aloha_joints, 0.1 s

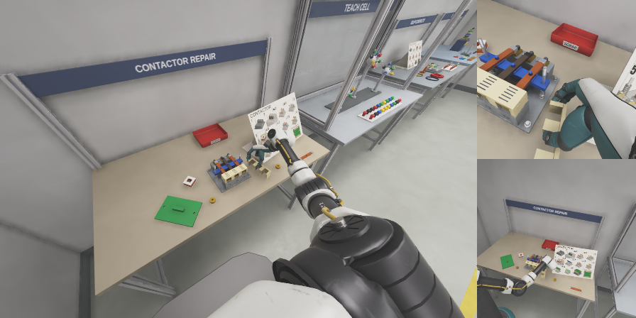R joints 27 37 64 66 -71 -19, 522 -425 68, -9 40 -91, 99 13 -4, 49, tips 14 15 124, 24 78 125, 6 80 125, -10 42 56, -22 41 51. Torso joints 455. Base. Head -32 46. Camera 61 -48 708, 59 -36 -72, -52 -85 0
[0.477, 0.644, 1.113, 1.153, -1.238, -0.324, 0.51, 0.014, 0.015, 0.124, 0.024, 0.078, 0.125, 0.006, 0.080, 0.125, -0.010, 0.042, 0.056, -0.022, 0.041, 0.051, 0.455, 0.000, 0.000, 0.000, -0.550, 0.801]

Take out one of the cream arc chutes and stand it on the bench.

[0.510, 0.660, 1.079, 1.167, -1.315, -0.484, 0.36, 0.017, 0.035, 0.121, 0.022, 0.069, 0.124, 0.006, 0.070, 0.123, -0.010, 0.043, 0.055, -0.021, 0.041, 0.052, 0.455, 0.000, 0.000, 0.000, -0.549, 0.801]
